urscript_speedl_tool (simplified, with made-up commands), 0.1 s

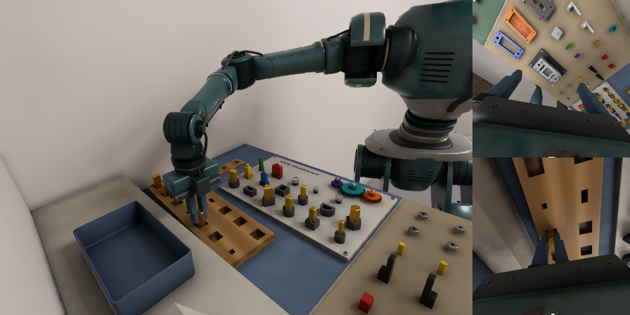R -114 373 475, 0 100 0, 77 0 64, 12. L 475 150 194, 0 100 0, -95 0 30, 110. Base. Camera 420, -4 44 90, 100 8 0

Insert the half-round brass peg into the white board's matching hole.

right: speedl(in_tool([-0.004, 0.010, -0.130, 0.00, 0.00, 0.00]), a=5)
right: rq_move(241)
left: speedl(in_tool([0.000, 0.000, 0.000, 0.00, 0.00, 0.00]), a=5)
left: rq_move(0)
set_base([0.000, 0.000, 0.00])
